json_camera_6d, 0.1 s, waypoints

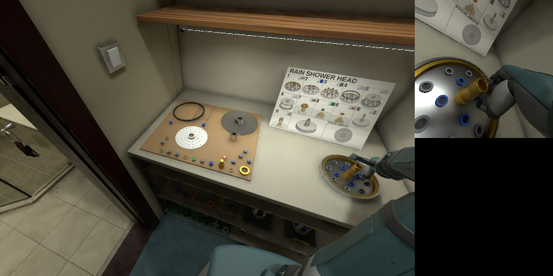R 607 151 637, 2 68 73, 79 -46 41, 0, tips 18 40 105, 20 50 106, 7 44 72. Base. Camera 581, 0 -70 -71
{"arm": {"position": [0.607, 0.151, 0.637], "rotation": [-0.617, -0.565, 0.548, 0.787, -0.461, 0.410], "gripper": 0.000, "thumb": [0.018, 0.040, 0.105], "index": [0.020, 0.050, 0.106], "middle": [0.007, 0.044, 0.072]}, "base": [0.000, 0.000, 0.000]}

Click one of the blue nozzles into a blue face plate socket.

{"arm": {"position": [0.606, 0.169, 0.650], "rotation": [-0.628, -0.558, 0.543, 0.778, -0.468, 0.419], "gripper": 0.000, "thumb": [0.018, 0.047, 0.102], "index": [0.020, 0.044, 0.103], "middle": [0.007, 0.044, 0.068]}, "base": [0.000, 0.000, 0.000]}
